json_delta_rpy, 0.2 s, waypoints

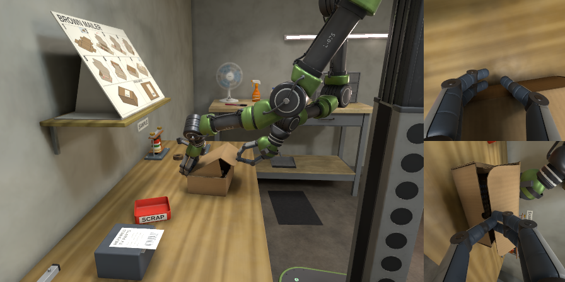R 424 4 125, 89 -1 -45, 45 -1 89, 0, tips 0 -4 144, 12 4 146, -12 4 145. L 635 36 62, 34 -7 -94, -20 -98 0, 20, tips 0 19 146, 12 -18 147, -12 -18 146. Base. Camera 287 1017 498, 23 -93 -28, -97 -24 -1

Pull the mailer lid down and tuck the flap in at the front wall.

{"right": {"position": {"x": 20.2, "y": 1.1, "z": -14.3}, "rotation": {"roll": -0.3, "pitch": -1.7, "yaw": 0.0}, "thumb": {"thumb_x": 0.0, "thumb_y": 4.4, "thumb_z": -1.3}, "index": {"index_x": 0.0, "index_y": -2.6, "index_z": -0.7}, "middle": {"middle_x": 0.0, "middle_y": -2.1, "middle_z": -0.9}}, "left": {"position": {"x": -2.5, "y": -0.2, "z": -1.2}, "rotation": {"roll": 0.0, "pitch": 0.1, "yaw": -0.4}, "thumb": {"thumb_x": 0.0, "thumb_y": 0.4, "thumb_z": -0.6}, "index": {"index_x": 0.0, "index_y": -0.3, "index_z": -0.7}, "middle": {"middle_x": 0.0, "middle_y": -0.1, "middle_z": -0.1}}, "base": {"forward": -0.1, "left": 0.2, "turn_left": 0.0}}
